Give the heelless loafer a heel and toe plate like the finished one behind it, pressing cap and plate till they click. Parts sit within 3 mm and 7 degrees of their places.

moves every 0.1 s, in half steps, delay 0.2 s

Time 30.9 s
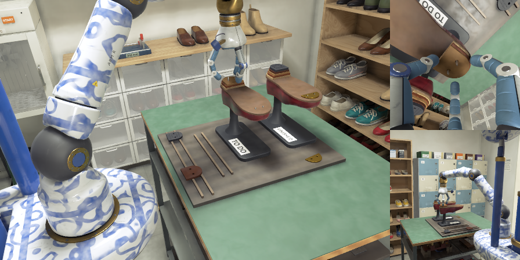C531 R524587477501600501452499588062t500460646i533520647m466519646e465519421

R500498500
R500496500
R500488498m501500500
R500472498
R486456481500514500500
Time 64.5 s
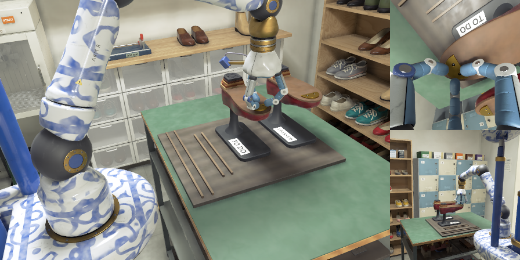C531 R538593433500600502567499574020t500481633i515509633m485508633e464511407

Rt500505497i492495495m508495495
Rt500502500i499500500m501500500
Rt500504498i495497497m505497497
Rt500500501i503502502m497502502
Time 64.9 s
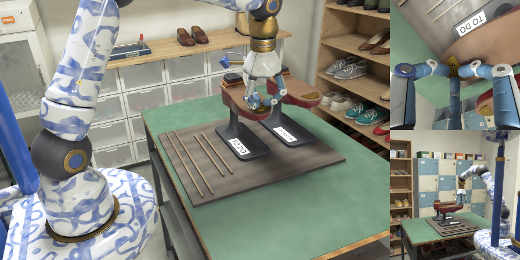C531 R538593433500600502567499574009t500485631i510506630m490505630e464511407

Rt500500501
Rm496502502
hold
R500504500
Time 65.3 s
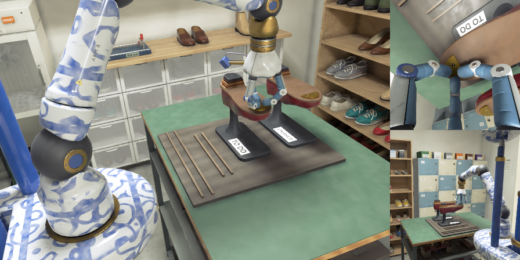C531 R538593433500600502567499574013t500485632i512507632m488507632e464511407

R500508500
R500514500
R500518500
R500522500
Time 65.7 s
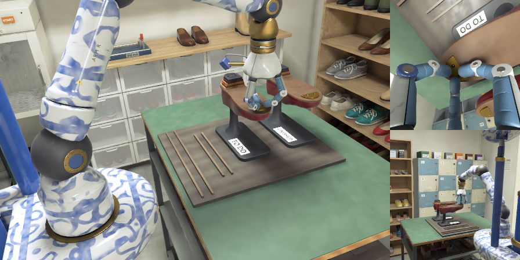C531 R538594433500600502567499574014t500485632i513507632m487507632e464511407

R500530500m500500501
R500536500m500500501
R500540500t500504499i494496497m506496498
R500540500t500509496i487492492m513492492
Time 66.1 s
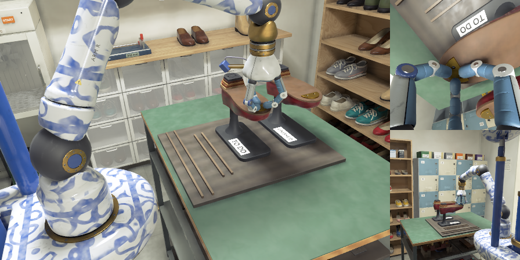C531 R538595433501600503567498574014t500486630i513508630m487508630e464511407

Rt500516491i479487483m520487484
R502534498t500516491i475484479m521488481
Rt500512495i481488486m516490488
R504528500t500511496i483489488m515491490
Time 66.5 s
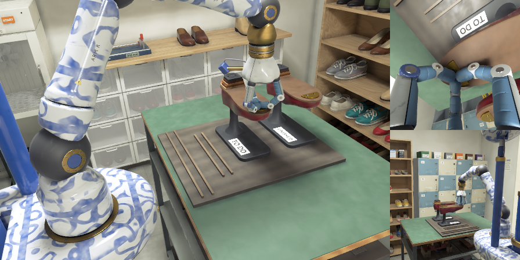C531 R538597434500600503567498574000t500492625i508505625m494504624e465511407

R504512500t500504500i490493494m508495495
R504496498t500491506i504502503m494503504
R504480498t500481507i515509506m483510507
R500460498t500481506i517510505m482511506
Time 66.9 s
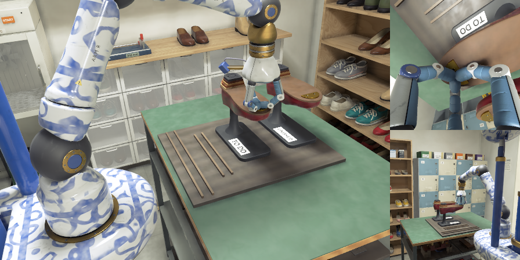C531 R538596434500600502567499574000t500491627i507504627m494503626e465511407

R486438501t500487503
R468426501t500495500
R444426504t500499500i502501501
R424432504
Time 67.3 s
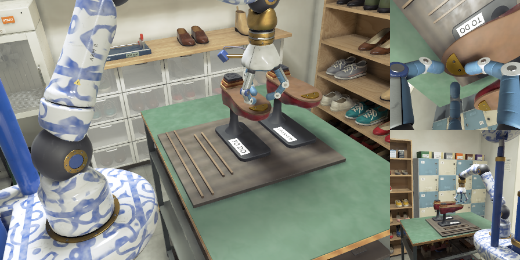C531 R535585434500600502567498574039t500472633i524514632m477514632e461508404

R416442505
R422450504
R440464504
R460476504
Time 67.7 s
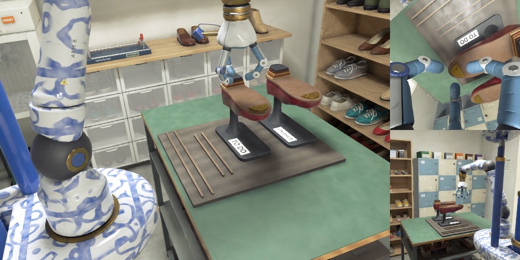C531 R519572435500600503567498574040t500472633i524514633m476514632e448502395

R480490502
R492496499500500500500
hold
hold
